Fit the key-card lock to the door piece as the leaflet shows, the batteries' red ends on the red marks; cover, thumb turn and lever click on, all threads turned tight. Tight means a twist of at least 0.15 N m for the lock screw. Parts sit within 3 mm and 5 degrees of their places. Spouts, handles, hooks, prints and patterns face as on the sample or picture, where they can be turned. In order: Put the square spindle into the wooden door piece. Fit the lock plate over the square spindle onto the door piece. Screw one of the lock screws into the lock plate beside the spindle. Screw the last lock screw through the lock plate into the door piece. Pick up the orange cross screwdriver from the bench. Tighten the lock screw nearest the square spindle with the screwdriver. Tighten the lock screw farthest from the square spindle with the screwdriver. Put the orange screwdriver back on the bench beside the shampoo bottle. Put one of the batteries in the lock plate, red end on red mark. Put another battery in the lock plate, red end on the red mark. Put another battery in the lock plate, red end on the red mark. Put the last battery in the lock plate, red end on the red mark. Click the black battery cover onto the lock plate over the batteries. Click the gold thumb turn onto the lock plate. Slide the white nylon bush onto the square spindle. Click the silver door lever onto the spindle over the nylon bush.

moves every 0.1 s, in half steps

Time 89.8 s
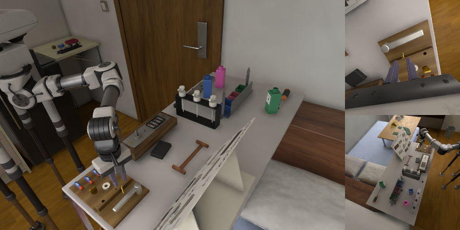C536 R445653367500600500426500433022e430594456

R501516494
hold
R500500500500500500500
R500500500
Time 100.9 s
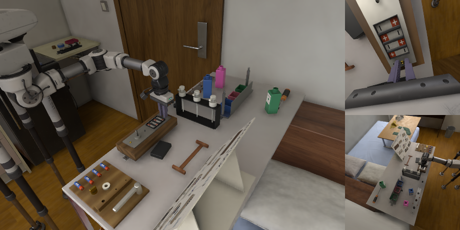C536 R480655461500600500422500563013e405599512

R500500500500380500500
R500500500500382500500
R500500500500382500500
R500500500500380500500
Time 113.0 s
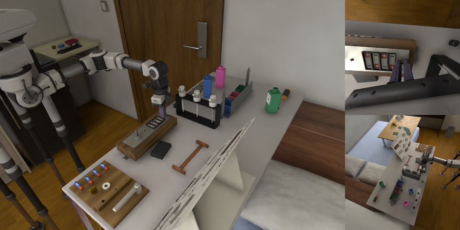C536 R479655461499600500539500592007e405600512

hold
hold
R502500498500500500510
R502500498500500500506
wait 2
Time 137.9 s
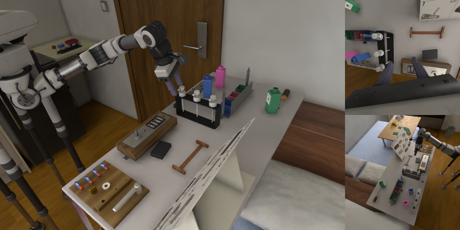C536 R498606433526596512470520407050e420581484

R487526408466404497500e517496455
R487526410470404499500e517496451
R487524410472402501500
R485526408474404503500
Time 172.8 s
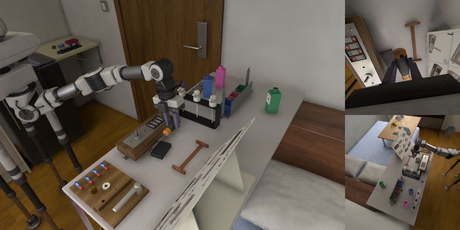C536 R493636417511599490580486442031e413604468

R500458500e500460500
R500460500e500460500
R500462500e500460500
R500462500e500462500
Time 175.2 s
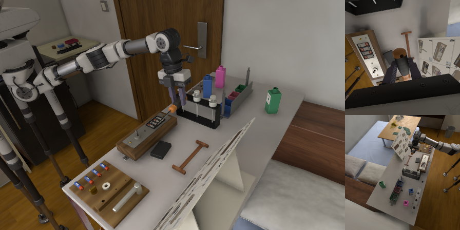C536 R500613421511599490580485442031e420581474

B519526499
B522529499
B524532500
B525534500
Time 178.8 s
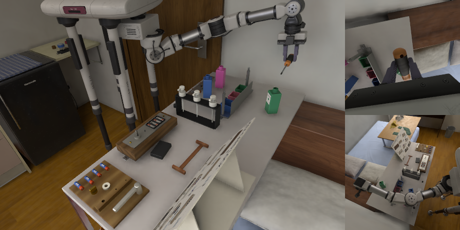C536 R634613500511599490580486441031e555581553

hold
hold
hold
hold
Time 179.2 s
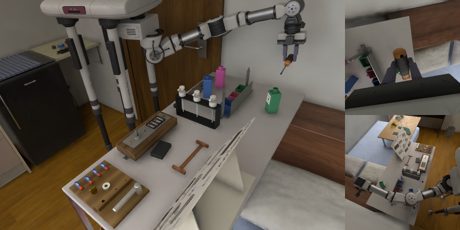C536 R633613500511599490580485441031e555581553

hold
R515516510496500496500
R534536520493500491500
R553558531489500487500
R561568534489500485500
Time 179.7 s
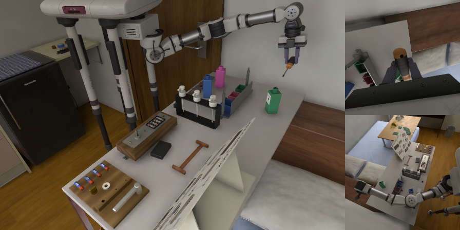C536 R639619503516598486579479442031e555585557

R551586531493500489500
R534598522498500496500
R513608511504500504500
R501608506507500511500
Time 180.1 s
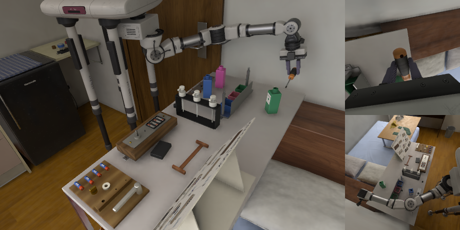C536 R647638508519597484578475442031e557595559

R496606504509500511500
R496600504509498511500
R496580502505498509500
R496556502503500506500
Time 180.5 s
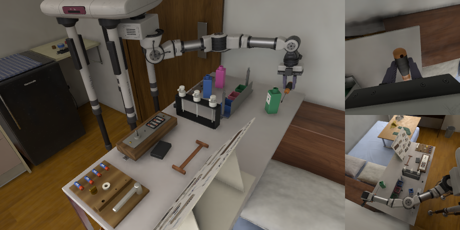C536 R646656508512599489580484442031e558604555

R498538502
R498534502
R498532500
R498528502
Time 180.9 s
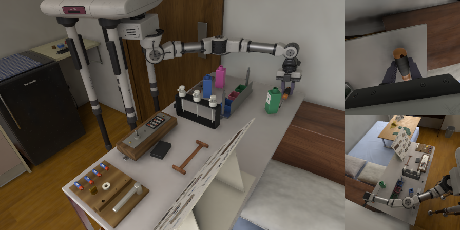C536 R646664509511599490580486442031e558607554

R498518500
hold
hold
R500502500502500500510
R500502500502500500508
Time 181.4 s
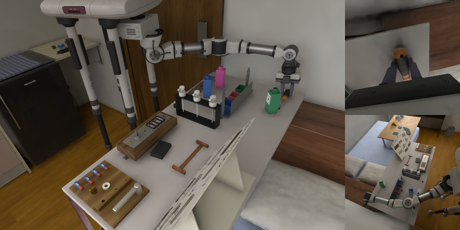C536 R646667509510599490580485442031e558608555

hold
R500502500500500500500
hold
hold
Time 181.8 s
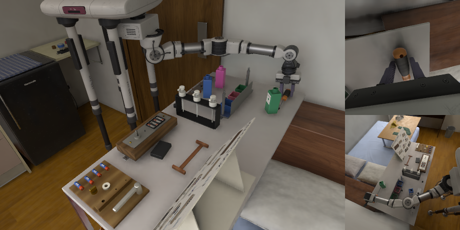C536 R646667509510599490580486442039e558609555

hold
hold
R498476504
R491448505
R477416508
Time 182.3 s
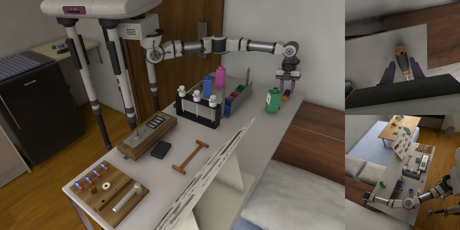C536 R644661509510599490580486442039e558606556

R463404506502500502500
R455396506
R451396503504502504500
R447398503
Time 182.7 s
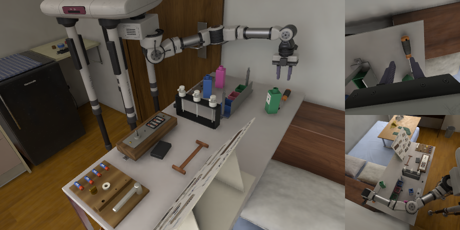C536 R635641511509599492580488441039e556596565

R440404498502502504500
R429412491502500504500
R419422484504502504521
R410436475
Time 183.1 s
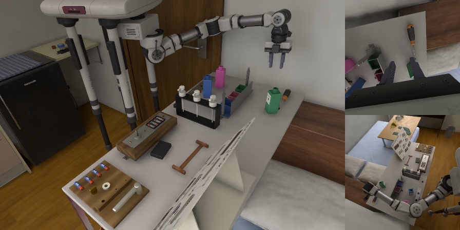C536 R621624509507600494579491440040e552586572

R405452470504502504500
R399468462e485482525
R396480457502500504500e490488517
R396490455502500504500
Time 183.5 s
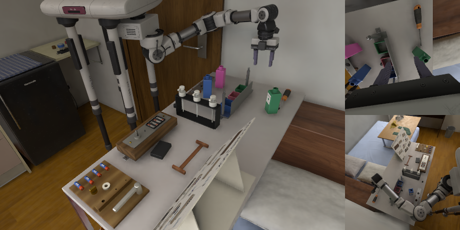C536 R600618502505600496579493440060e549581577

R394496453502502504500
R394500451502502504500
R394500451502502504500
R396500451
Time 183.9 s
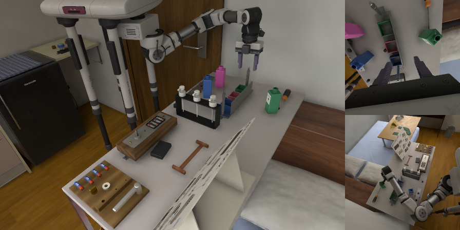C536 R579617493503600497579496439060e548578578

R396500451502502502500
R394500451504502504500
R394498451e505484468
R396498453502500504500e506484464
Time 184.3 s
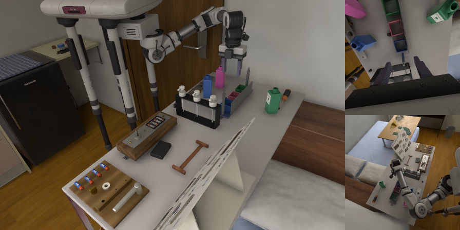C536 R558617484502600499578498438060e548574574

R400500456502500504500e506486462
R417500462
R437500470502502502500
R465498484
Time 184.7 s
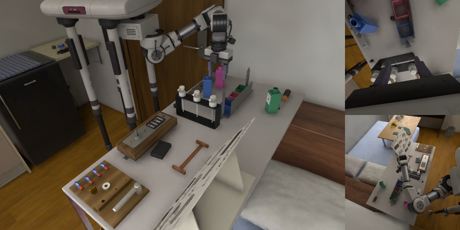C536 R544617477500600500578500438060e549571567

R486500495
hold
hold
B499499500
B498497500
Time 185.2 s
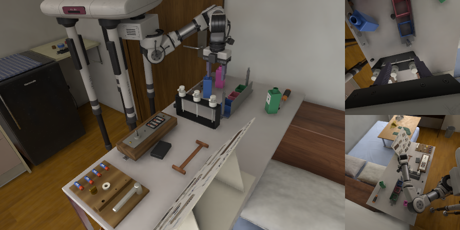C536 R542618477500600501578501438060e549571566

B495493500
B493489500
B490485500
B487481500
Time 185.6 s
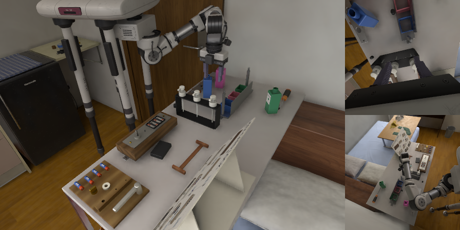C536 R538617474500600501578500438060e545571563

B485478501
B483474501
B481471500
B478468500
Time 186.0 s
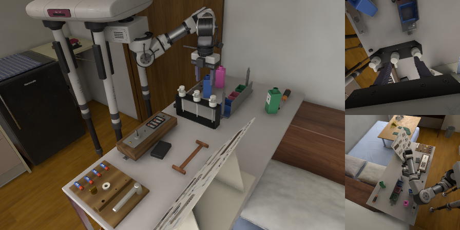C536 R527618467500600501578501438060e535571557

B476465500
B474462501
B473460501
B472458501
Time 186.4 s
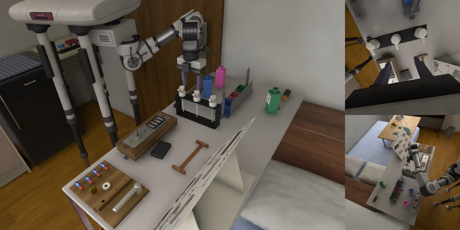C536 R511618457500600501578500438060e520571547

B470456500
B469455500
B468453501
B468452501
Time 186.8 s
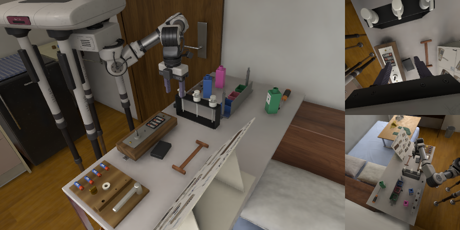C536 R495617446500600501578500438060e502571536

B467451501
B467451500
B467451501
B467452501
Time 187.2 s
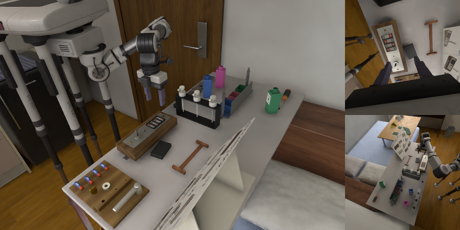C536 R473617432500600501578500438060e482571523

B467452501
B468453500
B469454500
B470456500
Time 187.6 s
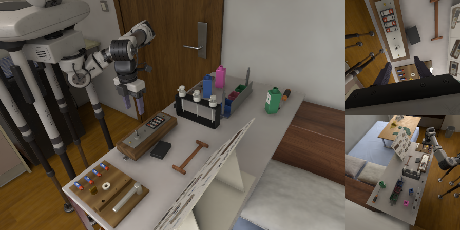C536 R457617421500600501579500438060e463571510

B471457501
B472459501
B474461501
B476464500
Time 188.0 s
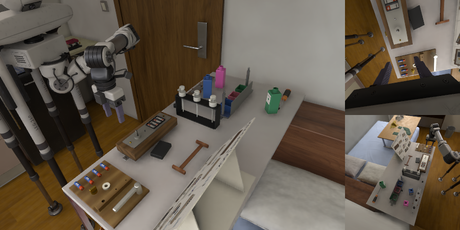C536 R438617409500600501579500438060e446571500

B478467500
B480471500
B482474501
B484477501
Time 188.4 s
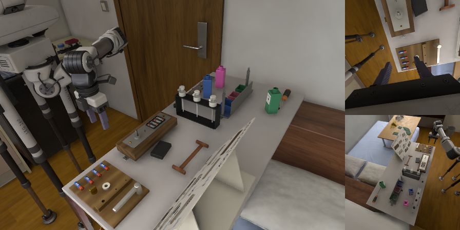C536 R427617402500600501579500438060e434571491

B487480500
B489484500
B492488500
B494492500
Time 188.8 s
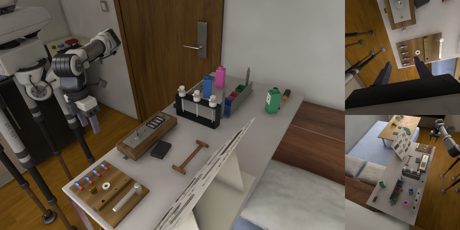C536 R421617397500600501579500438060e427571487

B497496500
hold
hold
R500512498
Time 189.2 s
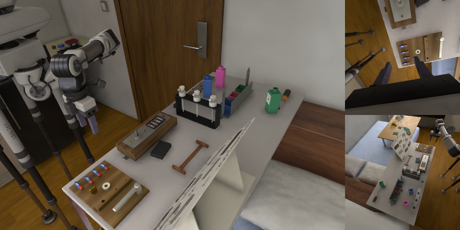C536 R420618397500600501579500438060e426571486

R499528494
R499562494
R500588498
R500590500
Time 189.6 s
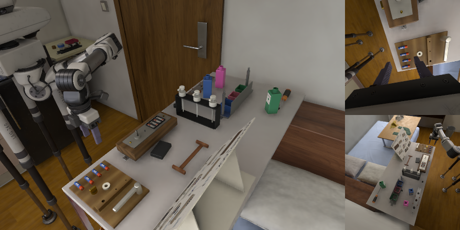C536 R420628396500600501579501438060e428575486

R500572500
R498560500e512532503
R500558500
R500560500
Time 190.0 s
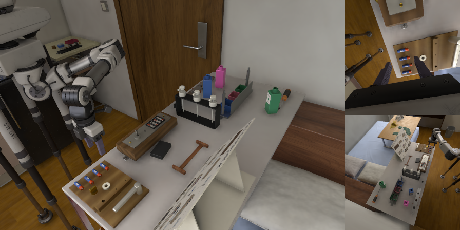C536 R420643397500600501579501438060e430581486

R502558500
R500558500
R500558500
R498556500
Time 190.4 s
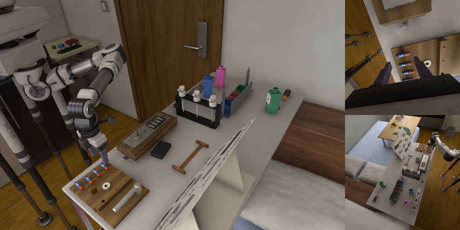C536 R420655397500600501579501438060e432586485

R500550500
R500532500
hold
hold
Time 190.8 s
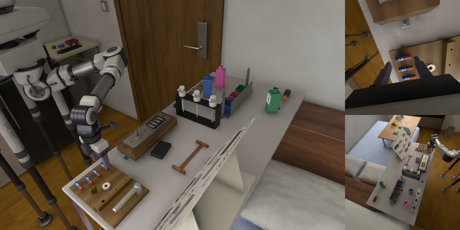C536 R420661397500600501579501438060e433589485

hold
hold
R504508500
R506518501498502500500
R506524503
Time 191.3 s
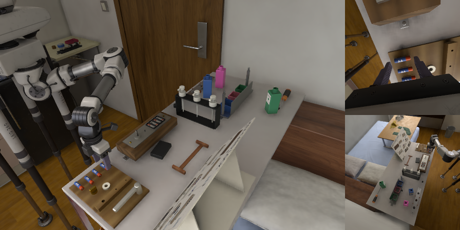C536 R421663397500600500578500438060e433590485

R504522502
R502514500
hold
hold
R500500500500500500460
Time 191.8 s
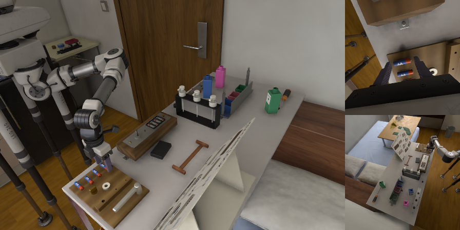C536 R421665397500600500578500438060e433591485

R500500500500500500460
R500500500500500500460
R500500500500500500460
R500500500500500500490
R500500500500500500490
R500500500500500500490
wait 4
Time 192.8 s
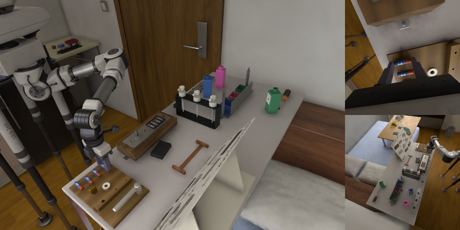C536 R421665397500600500578500438046e433591485

R500472500
R500440502500504500500e493478505
R503408506500524500500e489466513
R511396513502550500500e488468519
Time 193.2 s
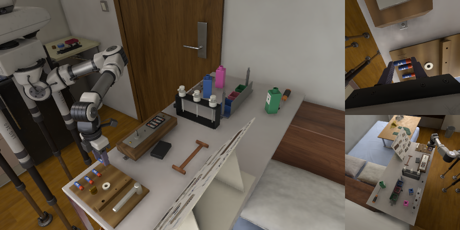C536 R421655397500600500574500433046e432588487

R524406524502576500500
R535430536500592500500
R542456544500600500500
R545474549500600500500
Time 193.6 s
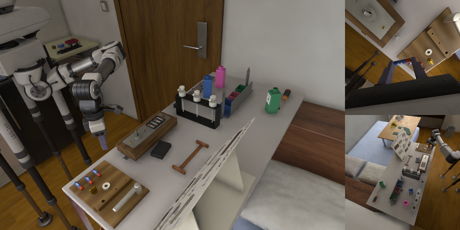C536 R427640403500600499525500403046e429586494

R551488555502600500500e491536545
R556496560502600500500e489540547
R558500562500602500500e487542545
R558502564500602500500e479514548
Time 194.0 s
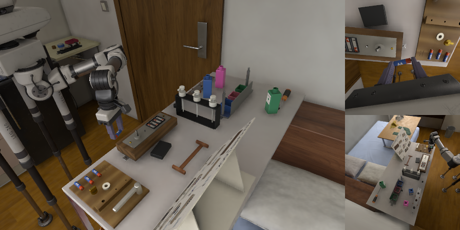C536 R438638414499600500458500409046e427593503

R560500564500602498500e475496546
R560500564500600498500e478502540
R558500562500602500500e480508536
R558502562500602500500e479494532
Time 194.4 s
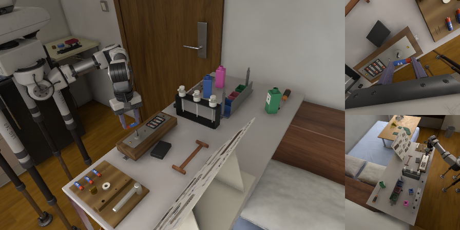C536 R450638427499600500409499458046e423594512

R558502562500602498500e479494530
R556504562500600498500
R551520555500600500500
R542536544502596500500
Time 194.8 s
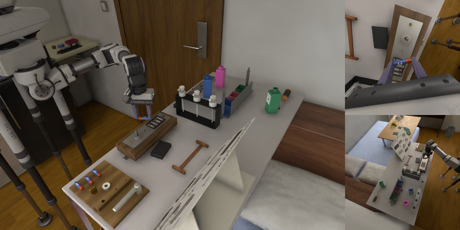C536 R461640439500600499403500525046e419596518

R527552531502578500500
R515556516500554498500
R505540507500528500500
R502516500500512500500
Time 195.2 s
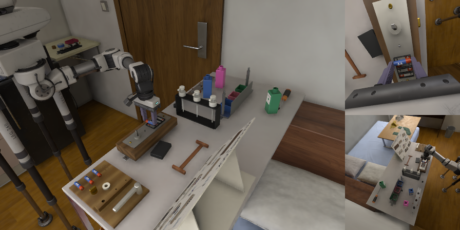C536 R465650443500600500421500561046e419602520

hold
hold
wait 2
R498504500
R500508500
